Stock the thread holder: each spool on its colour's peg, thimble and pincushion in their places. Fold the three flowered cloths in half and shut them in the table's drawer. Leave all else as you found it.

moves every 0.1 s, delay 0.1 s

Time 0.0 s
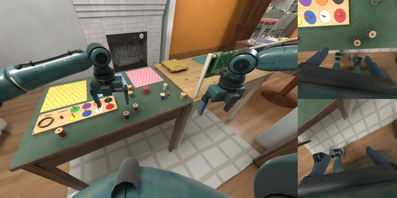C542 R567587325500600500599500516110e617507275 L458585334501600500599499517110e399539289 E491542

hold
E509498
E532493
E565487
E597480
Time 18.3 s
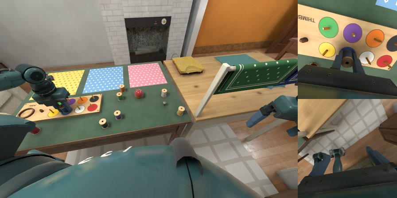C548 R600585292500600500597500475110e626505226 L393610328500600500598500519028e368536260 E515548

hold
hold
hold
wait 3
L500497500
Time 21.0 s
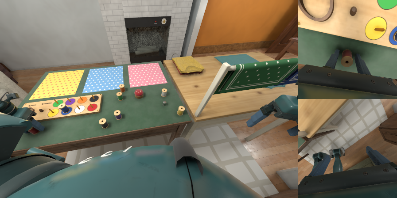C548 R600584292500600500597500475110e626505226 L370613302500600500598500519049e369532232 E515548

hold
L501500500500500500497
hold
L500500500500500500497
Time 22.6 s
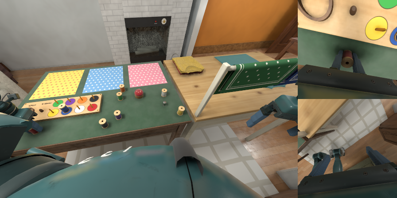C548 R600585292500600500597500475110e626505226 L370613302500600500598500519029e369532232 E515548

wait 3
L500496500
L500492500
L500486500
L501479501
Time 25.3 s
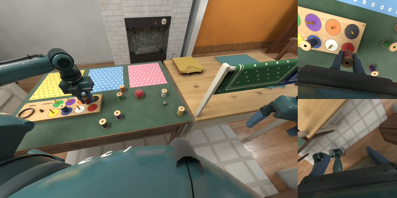C548 R600585292500600500597500475110e626505226 L423600334501600500598500519029e373539278 E515548

L500502500
hold
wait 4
L500501500
L501502501
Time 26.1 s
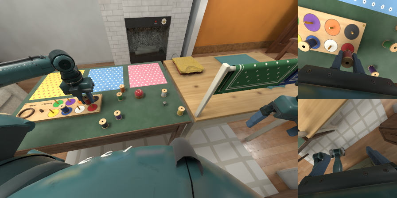C548 R600585292500600500597500475110e626505226 L423601334501600500598499519029e373540278 E515548

L501503501
L500504500
L500504500
L500505500
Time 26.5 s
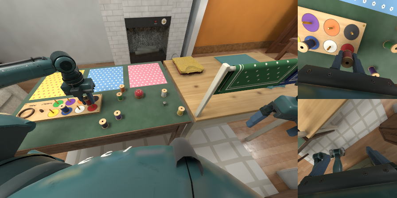C548 R600585292500600500597500475110e626505226 L423602334501600500598499519029e373540279 E515548

L500505500
L500505500
L500505500
L500505500
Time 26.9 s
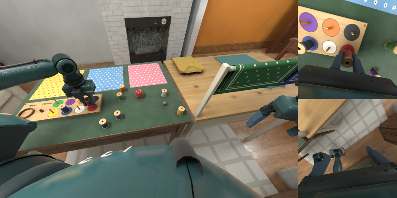C548 R600585292500600500597500475110e626505226 L423604334501600500598499519029e373540279 E515548

L500505500
L501505500
L501505500
L500505500
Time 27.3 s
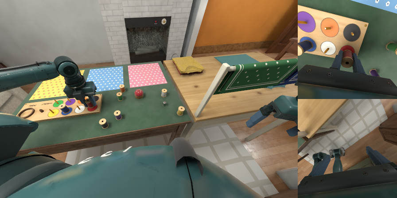C548 R600585292500600500597500475110e626505226 L423607334501600500598499519029e373540279 E515548

L500505500
L500504500
L500504500
L500504500
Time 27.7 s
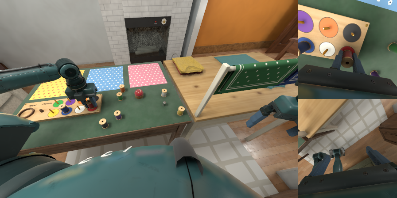C548 R600585292500600500597500475110e626505226 L423609334501600500598499519029e374541280 E515548

L500503500
hold
hold
hold
L500501500500500500521
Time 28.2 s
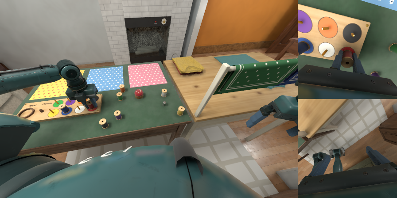C548 R600585292500600500597500475110e626505226 L423610334501600500598499519029e374541280 E515548

hold
hold
hold
hold
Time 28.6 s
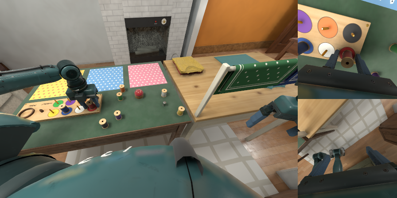C548 R600585292500600500597500475110e626505226 L423610334501600500598499519050e374541280 E515548

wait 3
L500496500
L500491500500500500503
L500485499
L501479498500500501503
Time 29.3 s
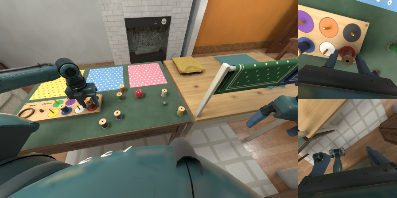C548 R600585292500600500597500475110e626505226 L423607334501600500598499519053e374541280 E515548

L506475494
L511475488500500500500
L518480480
L524486474
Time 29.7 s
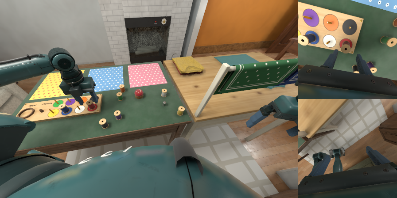C548 R600585292500600500597500475110e626505226 L427597330500600500598500519056e373539278 E515548

L528494470
L529501468
L527509470
L523515475500500500496
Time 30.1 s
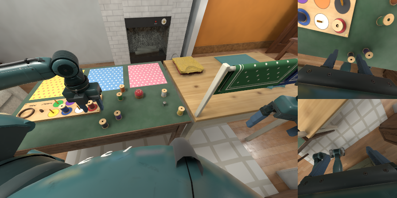C548 R600585292500600500597500475110e626505226 L439595317500600500598500519056e374540280 E515548

L517520482e505503511
L511523488
L506523494
L502522498
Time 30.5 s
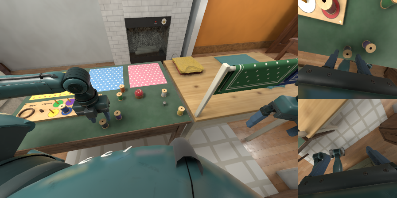C548 R600585292500600500597500475110e626505226 L446604310500600501598500519052e376542285 E515548

L500519500
L500516500
L500511500
L500506500
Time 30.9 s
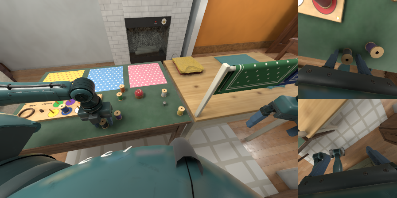C548 R600585292500600500597500475110e626505226 L446612310500600500598500519052e377544286 E515548

L500503500
hold
hold
L499500500500500500497
hold
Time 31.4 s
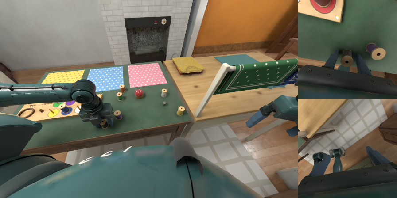C548 R600585292500600500597500475110e626505226 L446614310500600500598500519052e377544286 E515548

L500500500500500500497
L500500500500500500497
hold
L500500500500500500497
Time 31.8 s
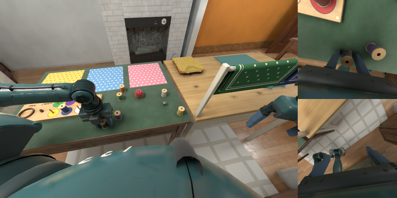C548 R600585292500600500597500475110e626505226 L446614310500600500598500519046e377544286 E515548

hold
L500500500500500500497
hold
L500500500500500500497
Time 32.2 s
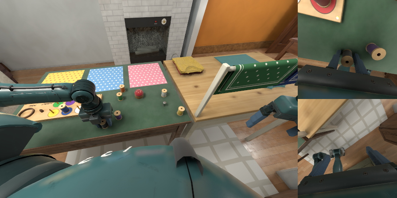C548 R600585292500600500597500475110e626505226 L446614310500600500598500519040e377544286 E515548

hold
L500500500500500500497
hold
L500500500500500500497
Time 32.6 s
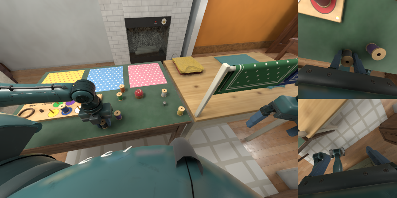C548 R600585292500600500597500475110e626505226 L446614310500600500598500519034e377544286 E515548

hold
L500500500500500500497
hold
L500500500500500500497
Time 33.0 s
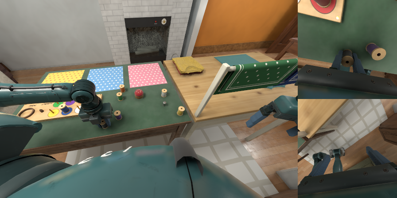C548 R600585292500600500597500475110e626505226 L446614310500600500598500519029e377544286 E515548

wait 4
L500496500
L500491500
L500485500
L499478501
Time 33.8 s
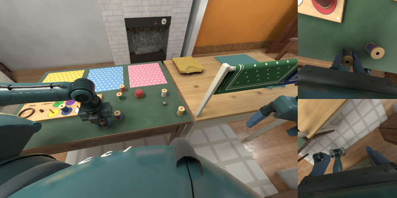C548 R600585292500600500597500475110e626505226 L446612310500600500598500519029e377544286 E515548

L497473505
L494471511
L488474519
L483481526
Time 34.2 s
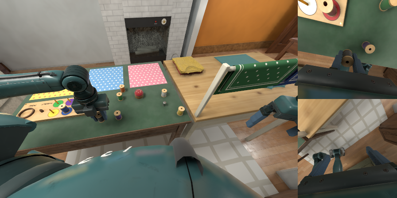C548 R600585292500600500597500475110e626505226 L445600313500600501598500519029e376541284 E515548

L479489533
L476495537
L474499539
L474500539
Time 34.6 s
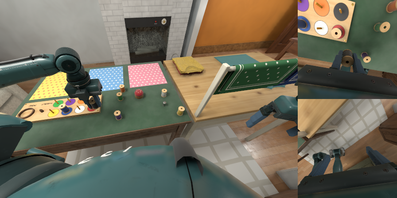C548 R600585292500600500597500475110e626505226 L436595326500600500598500519029e375540282 E515548

L476502538
L477503536
L481506529
L486509522
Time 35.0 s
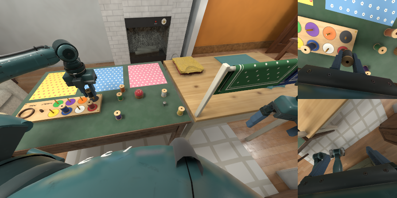C548 R600585292500600500597500475110e626505226 L424595342500600500598500519029e376540285 E515548

L492510513
L496510506
L498508502
L500505501
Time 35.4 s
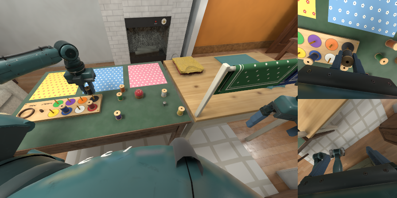C548 R600585292500600500597500475110e626505226 L420599349500600500598500519029e377542287 E515548

L500502500
hold
hold
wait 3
L501501500
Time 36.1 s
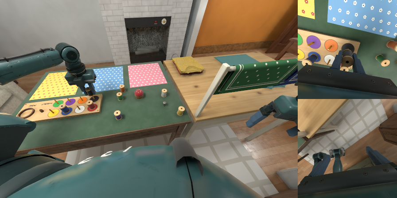C548 R600585292500600500597500475110e626505226 L420600349500600500598500519029e377542287 E515548

L501502500
L501502500e500497501
L501503501
L501503501
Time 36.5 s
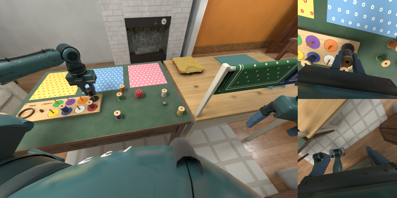C548 R600585292500600500597500475110e626505226 L420601349500600500598500519029e378542288 E515548

L500505500
L500505500
L500505500
L500505500
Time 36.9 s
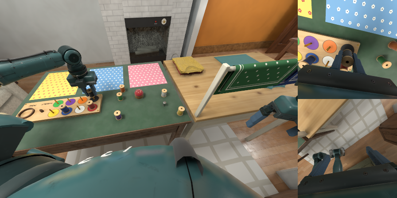C548 R600585292500600500597500475110e626505226 L420603349500600500598500519029e378542288 E515548

L500505500
L500505500
L500505500
L500505500
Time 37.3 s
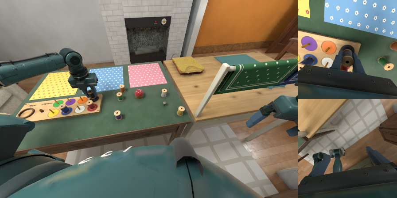C548 R600585292500600500597500475110e626505226 L420606349500600500598500519029e378542288 E515548

L500505500
L500505500
L500505500
L500505500
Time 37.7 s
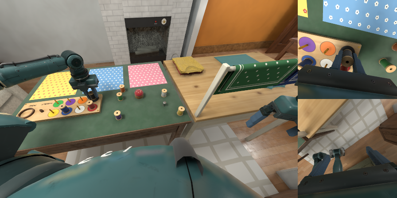C548 R600585292500600500597500475110e626505226 L420608349500600500598500519029e378543288 E515548

L500505500
L500503500
L500502500
hold
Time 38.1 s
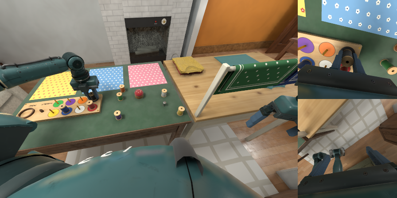C548 R600585292500600500597500475110e626505226 L420609349500600500598500519029e378543288 E515548

hold
L500501500500500500521
hold
hold
hold
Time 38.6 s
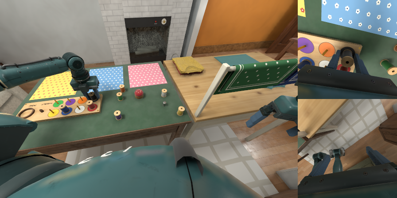C548 R600585292500600500597500475110e626505226 L420610349500600500598500519046e378543288 E515548

hold
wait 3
L500497500
L500492499500500500504
L501484499
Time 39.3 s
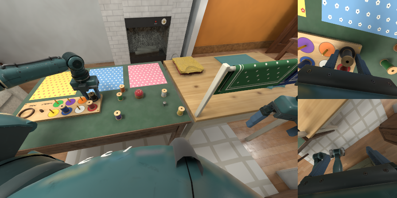C548 R600585292500600500597500475110e626505226 L420609349500600500598500519051e378543288 E515548

L503478498
L508475495
L515475489
L525480483
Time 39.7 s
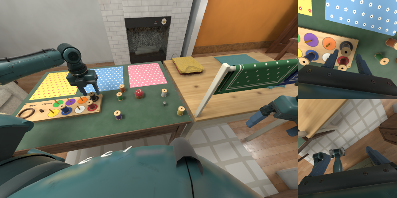C548 R600585292500600500597500475110e626505226 L423599347500600501598500519054e378541288 E515548

L532487477499500500503
L537493474
L539498472e506498511
L539501471
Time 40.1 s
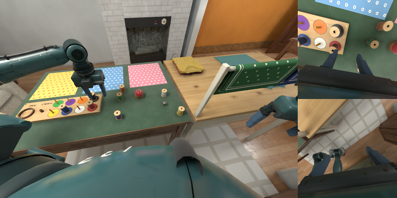C548 R600585292500600500597500475110e626505226 L438594337500600500598500519057e379541290 E515548

L538502472
L536508474
L531514477500500500497
L523520483
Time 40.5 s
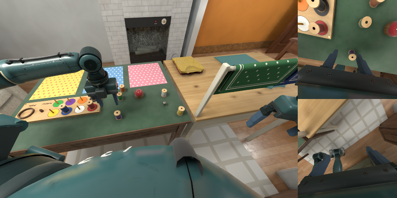C548 R600585292500600500597500475110e626505226 L454596326500600500598500519057e384542297 E515548

L515523489500500499497
L508524494500500499496
L503522498
L501519500
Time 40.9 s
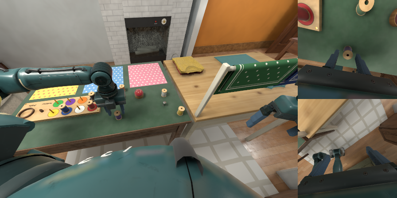C548 R600585292500600500597500475110e626505226 L460606322500600500598500519050e388546301 E515548

L500517500
L499512500
L500507500
L500503500
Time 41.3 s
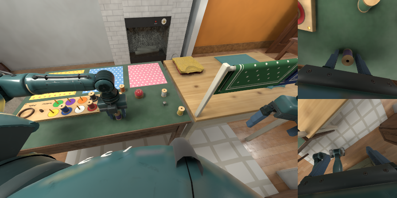C548 R600585292500600500597500475110e626505226 L460613322500600500598500519050e388549301 E515548

hold
hold
L500500500500500500497
hold
L500500500500500500497
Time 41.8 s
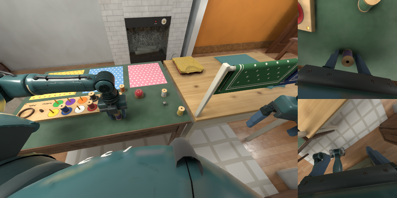C548 R600585292500600500597500475110e626505226 L460613322500600500598500519047e388549301 E515548

hold
L500500500499500500497
hold
L500500500500500500497
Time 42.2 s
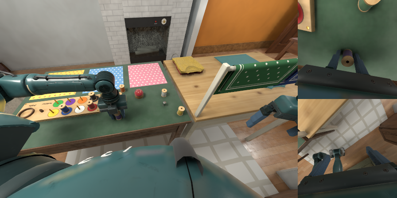C548 R600585292500600500597500475110e626505226 L460613322500600500598500519041e389549301 E515548

hold
L500500500500500500497
hold
L500500500500500500497
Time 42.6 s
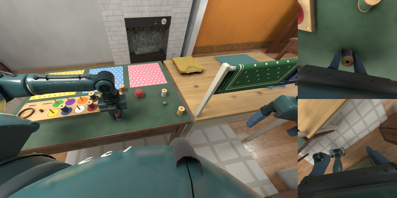C548 R600585292500600500597500475110e626505226 L460613322500600500598500519035e389549301 E515548

hold
L500500500500500500497
hold
L500500500500500500497
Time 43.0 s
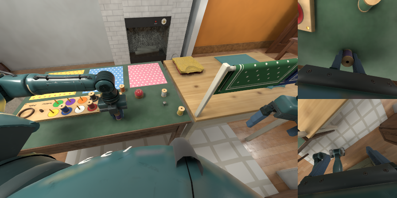C548 R600585292500600500597500475110e626505226 L460613322500600500598500519029e389549301 E515548

hold
L500500500500500500497
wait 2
L500497500
L500492500
L499485500
L499479501
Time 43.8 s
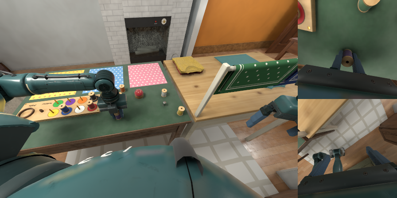C548 R600585292500600500597500475110e626505226 L460612322500600500598500519028e388549301 E515548

L496474502
L490471503
L481474506
L473480509
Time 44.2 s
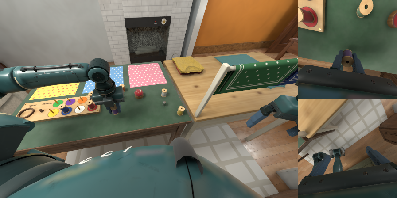C548 R600585292500600500597500475110e626505226 L458601322500600500598500519028e386545299 E515548

L467488511
L461493512
L458498513
L457500514
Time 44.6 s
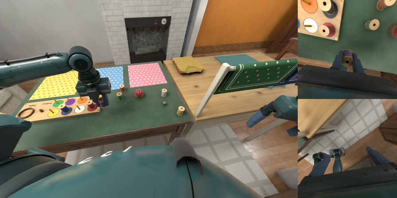C548 R600585292500600500597500475110e626505226 L443594327500600500598500519028e378541289 E515548

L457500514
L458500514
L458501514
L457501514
